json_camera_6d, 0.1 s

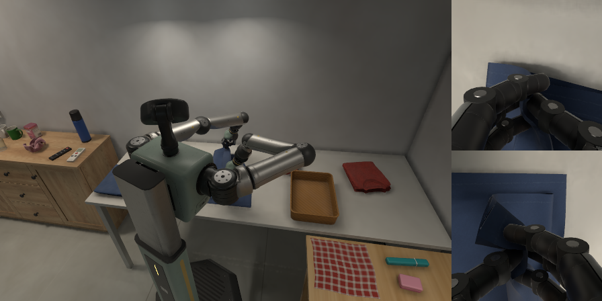R 6 167 1450, -37 70 61, -92 -35 -16, 1, tips 0 -13 142, 23 -10 141, 0 6 148, -23 -8 142. L 7 -40 1797, -27 57 77, 95 27 14, 1, tips 0 9 143, 23 10 141, 0 -10 148, -23 0 144. Base. Camera 1108, -7 -81 -58
{"right": {"position": [0.006, 0.167, 1.450], "rotation": [-0.097, 0.619, -0.779, -0.924, -0.347, -0.161], "gripper": 0.001, "thumb": [0.000, -0.013, 0.142], "index": [0.023, -0.010, 0.141], "middle": [0.000, 0.006, 0.148], "ring": [-0.023, -0.008, 0.142]}, "left": {"position": [0.007, -0.040, 1.797], "rotation": [0.128, -0.776, 0.617, 0.954, 0.267, 0.137], "gripper": 0.001, "thumb": [0.000, 0.009, 0.143], "index": [0.023, 0.010, 0.141], "middle": [0.000, -0.010, 0.148], "ring": [-0.023, 0.000, 0.144]}, "base": [0.000, 0.000, 0.000]}

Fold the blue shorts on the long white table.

{"right": {"position": [0.006, 0.167, 1.449], "rotation": [-0.098, 0.618, -0.780, -0.924, -0.348, -0.159], "gripper": 0.000, "thumb": [0.000, 0.003, 0.134], "index": [0.023, -0.011, 0.140], "middle": [0.000, -0.012, 0.140], "ring": [-0.023, -0.011, 0.140]}, "left": {"position": [0.007, -0.040, 1.796], "rotation": [0.129, -0.776, 0.617, 0.953, 0.268, 0.138], "gripper": 0.000, "thumb": [0.000, -0.009, 0.133], "index": [0.023, 0.011, 0.140], "middle": [0.000, 0.009, 0.140], "ring": [-0.023, 0.007, 0.140]}, "base": [0.000, 0.000, 0.000]}
